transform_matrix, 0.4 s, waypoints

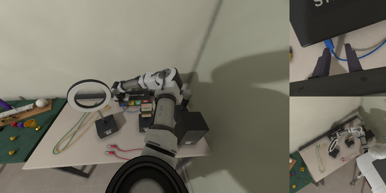R 788 198 71, 25 -2 -97, -1 -100 1, 30. Base. Camera 252 4 683, 72 3 -70, 4 -100 0
matrix: 0.969 -0.007 0.246 0.788 -0.003 -1.000 -0.016 0.198 0.246 0.015 -0.969 0.071; gripper: 0.030
base: 0.000 0.000 0.000

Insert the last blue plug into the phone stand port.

matrix: 0.877 -0.443 0.189 0.774 -0.424 -0.896 -0.133 0.120 0.228 0.036 -0.973 0.081; gripper: 0.022
base: 0.001 -0.001 0.000
